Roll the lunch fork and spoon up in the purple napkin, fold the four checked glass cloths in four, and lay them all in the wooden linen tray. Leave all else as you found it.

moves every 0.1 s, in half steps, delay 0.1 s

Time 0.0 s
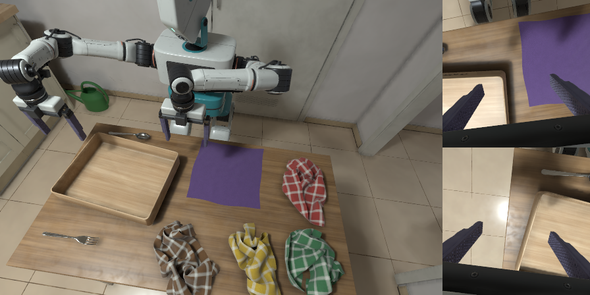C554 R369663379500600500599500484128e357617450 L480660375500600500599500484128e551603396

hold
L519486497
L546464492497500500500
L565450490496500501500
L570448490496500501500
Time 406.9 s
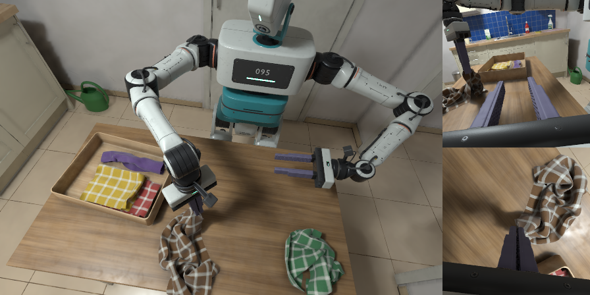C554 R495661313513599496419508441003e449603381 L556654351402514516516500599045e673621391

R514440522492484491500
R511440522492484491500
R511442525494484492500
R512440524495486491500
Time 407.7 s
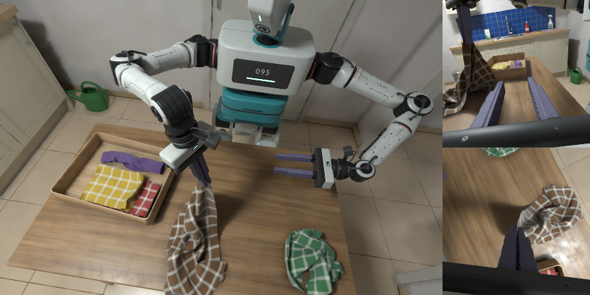C554 R500634323527596489436509423003e441595389 L556654351402514516516500599045e673621391

R512440524492484491500
R511440525494486492500
R511440525494486492500e495480512
R511440525492484491500e493482514
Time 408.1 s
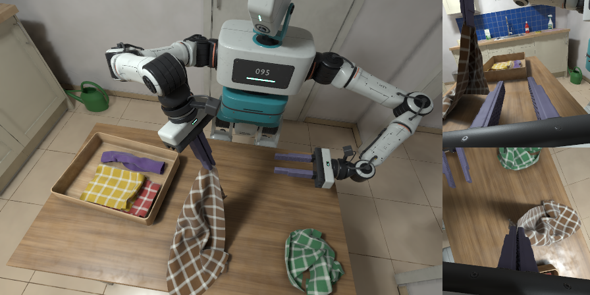C554 R503620329535593486446508416003e439591391 L556654351402514516516500599045e673621391

R508440528492484491500e492484515
R505442527492484491500e493484514
R502440527491486489500
R499442527491488489500
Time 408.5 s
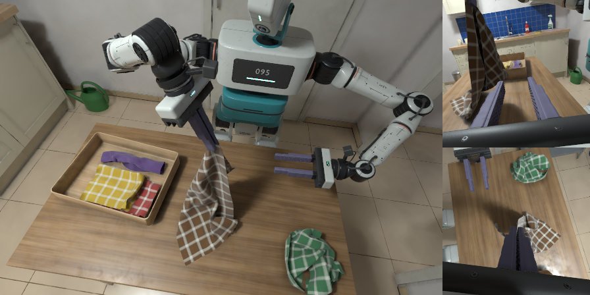C554 R504607334543589485457506410003e437588395 L556654351402514516516500599045e673621391

R495442528489490491500
R493442529488490489500
R492442531490488488500
R492442531491488489500
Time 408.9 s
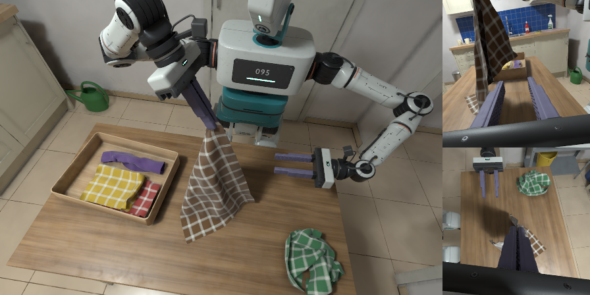C554 R503594341551584481465501406003e433586399 L556654351402514516516500599045e673621391

R491442529491488489500
R492442531488488489500
R490444532488490489500
R488444532490490488500
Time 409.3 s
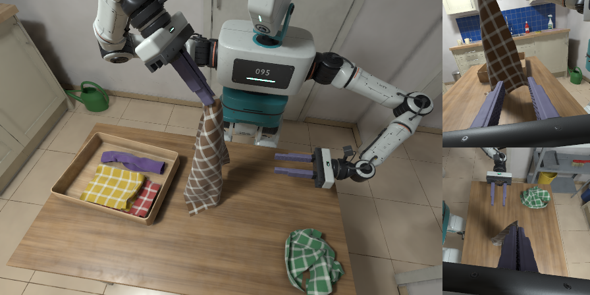C554 R501581348560577479473495404002e431585403 L556654351402514516516500599045e673621391

R485446531490488488500
R479450531489488491500
R475454532491490489500
R472456532492494488500
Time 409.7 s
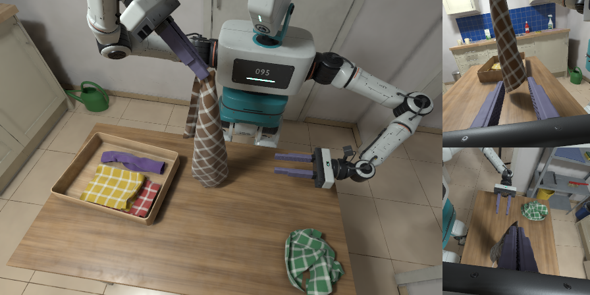C554 R497571354567571479479490403002e430584405 L556654351402514516516500599045e673621391

R466460531494494490500
R465464530495494491500
R480480520498496494500
R495494507
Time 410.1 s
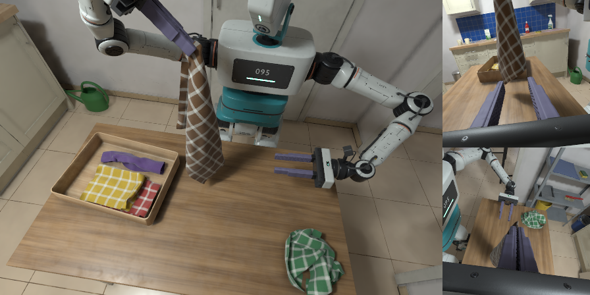C554 R489561361574564479483487402002e427584409 L556654351402514516516500599045e673621391

R500500500
R500500500500500500500
hold
hold
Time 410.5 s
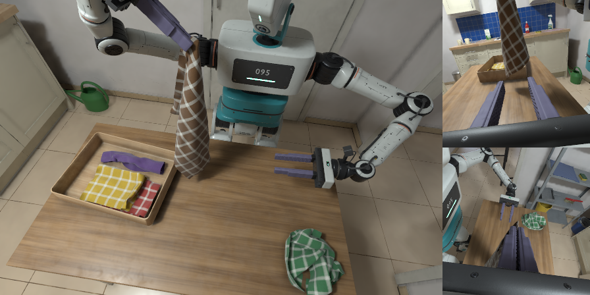C554 R489561362574563479483487402002e427584409 L556654351402514516516500599045e673621391

hold
hold
hold
hold
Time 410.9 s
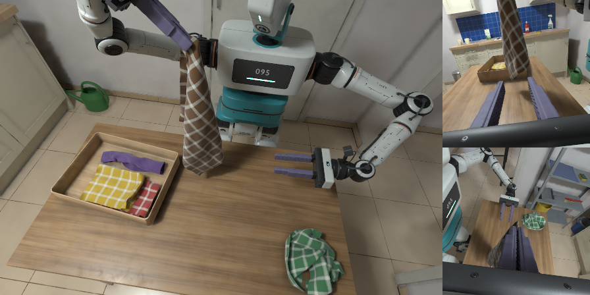C554 R489561362574563479483487402002e427584409 L556654351402514516516500599045e673621391

hold
hold
hold
hold
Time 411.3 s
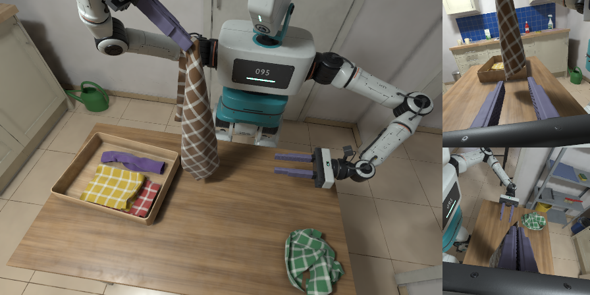C554 R489561362574563479483487402002e427584409 L556654351402514516516500599045e673621391

hold
hold
hold
hold
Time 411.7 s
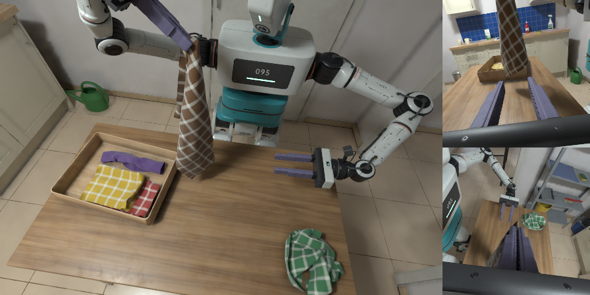C554 R489561362574563479483487402002e427584409 L556654351402514516516500599045e673621391

hold
hold
hold
hold
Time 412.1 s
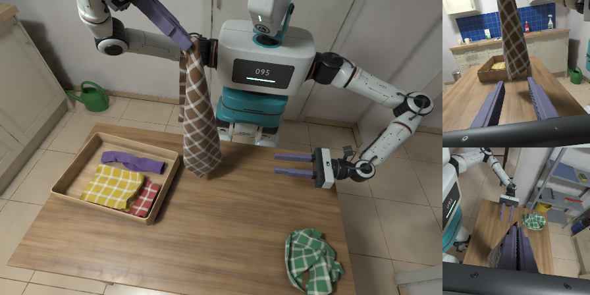C554 R489561362574563479483487402002e427584409 L556654351402514516516500599045e673621391

hold
hold
hold
hold
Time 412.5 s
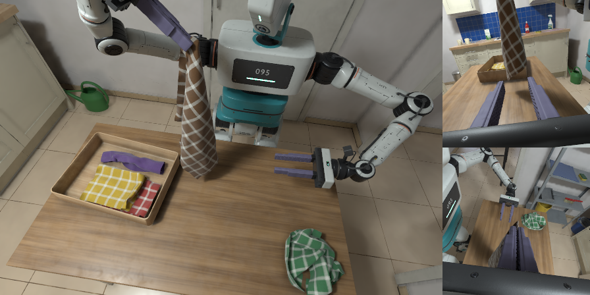C554 R489561362574563479483487402002e427584409 L556654351402514516516500599045e673621391

hold
hold
hold
hold
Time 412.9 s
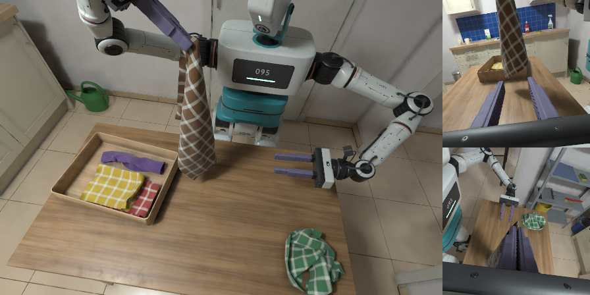C554 R489561362574563479483487402002e427584409 L556654351402514516516500599045e673621391

hold
hold
hold
hold
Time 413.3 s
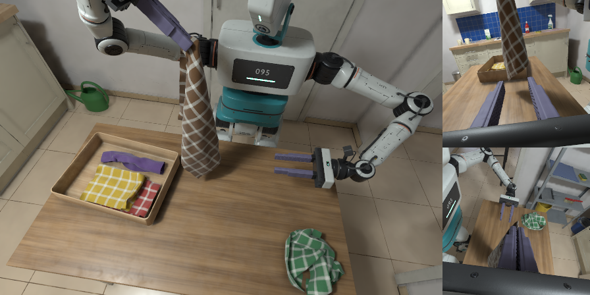C554 R489561362574563479483487402002e427584409 L556654351402514516516500599045e673621391

hold
hold
hold
hold
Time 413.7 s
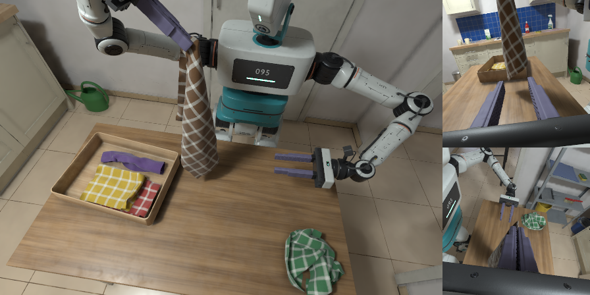C554 R489561362574563479483487402002e427584409 L556654351402514516516500599045e673621391

hold
hold
hold
hold
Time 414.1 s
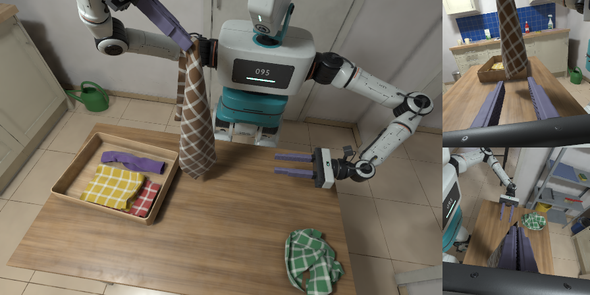C554 R489561362574563479483487402002e427584409 L556654351402514516516500599045e673621391

hold
hold
hold
hold
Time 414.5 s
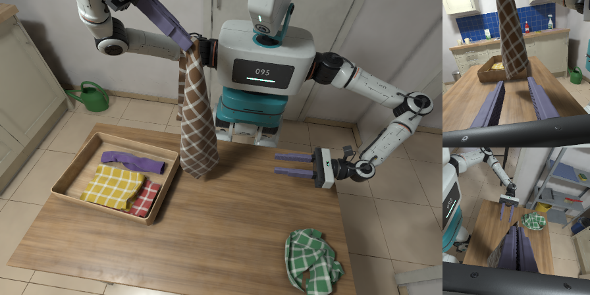C554 R489561362574563479483487402002e427584409 L556654351402514516516500599045e673621391

hold
hold
hold
hold
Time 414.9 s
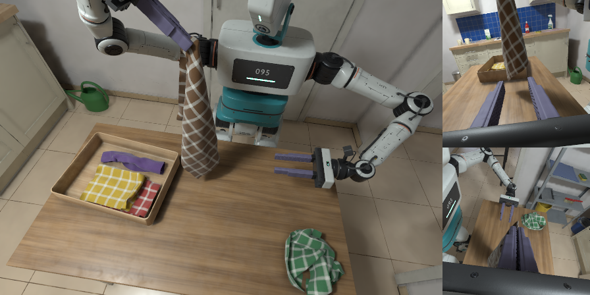C554 R489561362574563479483487402002e427584409 L556654351402514516516500599045e673621391

hold
hold
hold
hold
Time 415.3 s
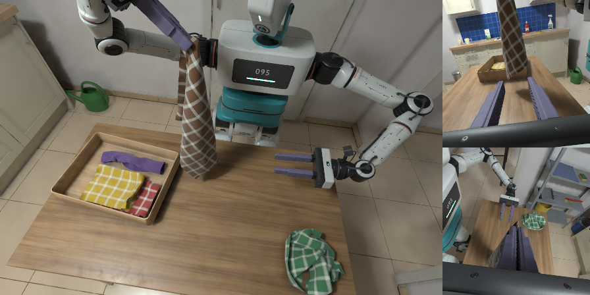C554 R489561362574563479483487402002e427584409 L556654351402514516516500599045e673621391

hold
hold
hold
hold
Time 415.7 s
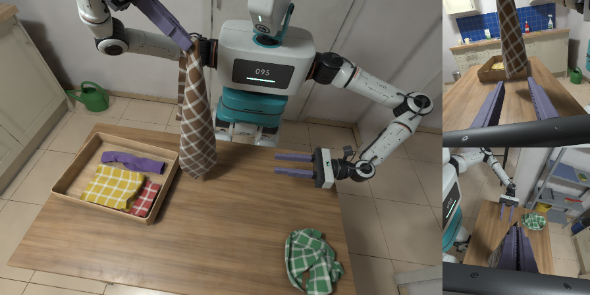C554 R489561362574563479483487402002e427584409 L556654351402514516516500599045e673621391

hold
hold
hold
hold
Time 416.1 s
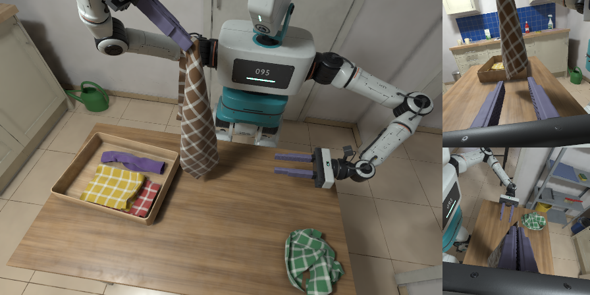C554 R489561362574563479483487402002e427584409 L556654351402514516516500599045e673621391

hold
hold
hold
hold
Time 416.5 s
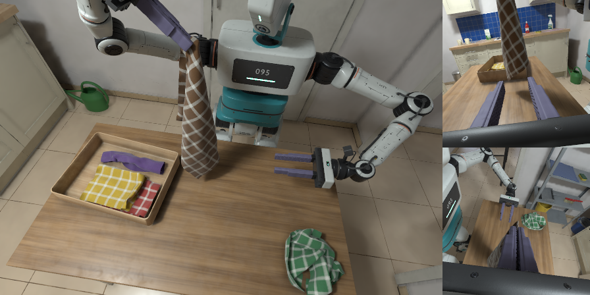C554 R489561362574563479483487402002e427584409 L556654351402514516516500599045e673621391

hold
hold
hold
hold
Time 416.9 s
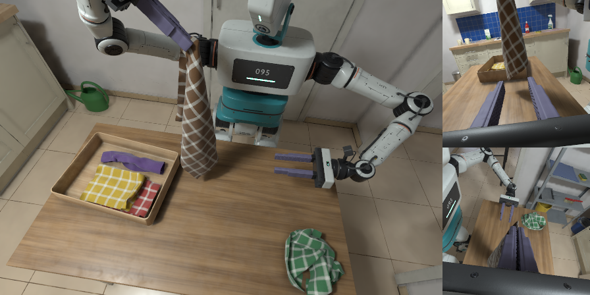C554 R489561362574563479483487402002e427584409 L556654351402514516516500599045e673621391

hold
hold
hold
hold
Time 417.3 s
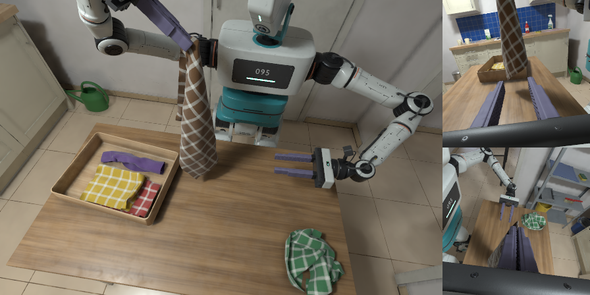C554 R489561362574563479483487402002e427584409 L556654351402514516516500599045e673621391

hold
hold
hold
hold
hold
